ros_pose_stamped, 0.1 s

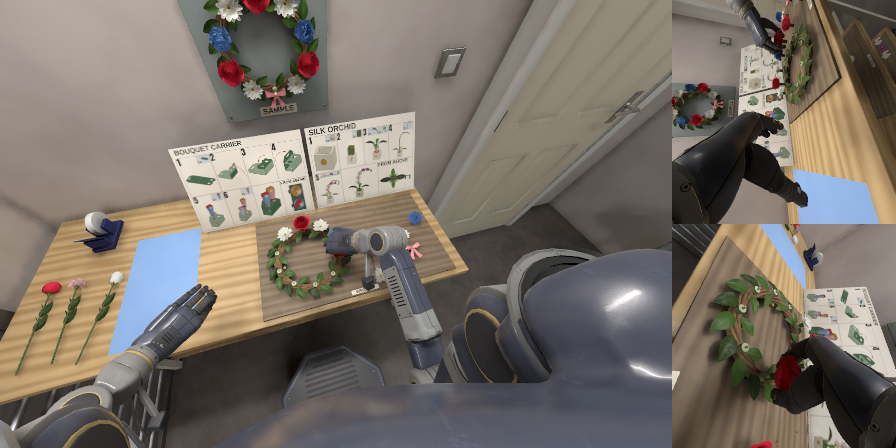R 427 -122 76, 34 -16 -93, 42 91 0, 27, tips 15 24 124, 24 68 126, 7 66 125, -10 41 61, -22 39 56. L 324 291 135, 64 24 -73, -44 89 -9, 96, tips 15 12 123, 21 -106 124, 4 -106 125, -13 -107 122, -28 -104 102. Base. Head -15 55. Camera 101 -18 709, 55 -15 -82, -26 -97 0
right_pose: {position: {x: 0.4267, y: -0.1222, z: 0.0757}, orientation: {x: 0.211, y: 0.959, z: -0.041, w: 0.187}}
right_gripper: {position: 0.0275}
right_thumb: {thumb_x: 0.0149, thumb_y: 0.0243, thumb_z: 0.1243}
right_index: {index_x: 0.0242, index_y: 0.0679, index_z: 0.1255}
right_middle: {middle_x: 0.0066, middle_y: 0.0656, middle_z: 0.1252}
right_ring: {ring_x: -0.0095, ring_y: 0.0409, ring_z: 0.0610}
right_little: {little_x: -0.0215, little_y: 0.0395, little_z: 0.0558}
left_pose: {position: {x: 0.3240, y: 0.2906, z: 0.1347}, orientation: {x: -0.228, y: 0.901, z: 0.041, w: 0.367}}
left_gripper: {position: 0.0960}
left_thumb: {thumb_x: 0.0151, thumb_y: 0.0120, thumb_z: 0.1231}
left_index: {index_x: 0.0211, index_y: -0.1057, index_z: 0.1242}
left_middle: {middle_x: 0.0040, middle_y: -0.1062, middle_z: 0.1253}
left_ring: {ring_x: -0.0125, ring_y: -0.1069, ring_z: 0.1215}
left_little: {little_x: -0.0281, little_y: -0.1044, little_z: 0.1022}
base: {forward: 0.0000, left: 0.0000, turn_left: 0.000}
head: {pan: -0.263, tilt: 0.960}

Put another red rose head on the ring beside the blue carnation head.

right_pose: {position: {x: 0.4267, y: -0.1221, z: 0.0757}, orientation: {x: 0.211, y: 0.959, z: -0.041, w: 0.187}}
right_gripper: {position: 0.0129}
right_thumb: {thumb_x: 0.0159, thumb_y: 0.0263, thumb_z: 0.1243}
right_index: {index_x: 0.0231, index_y: 0.0667, index_z: 0.1255}
right_middle: {middle_x: 0.0065, middle_y: 0.0640, middle_z: 0.1248}
right_ring: {ring_x: -0.0105, ring_y: 0.0409, ring_z: 0.0620}
right_little: {little_x: -0.0213, little_y: 0.0395, little_z: 0.0558}
left_pose: {position: {x: 0.3240, y: 0.2907, z: 0.1347}, orientation: {x: -0.228, y: 0.901, z: 0.041, w: 0.367}}
base: {forward: 0.0001, left: 0.0001, turn_left: 0.000}
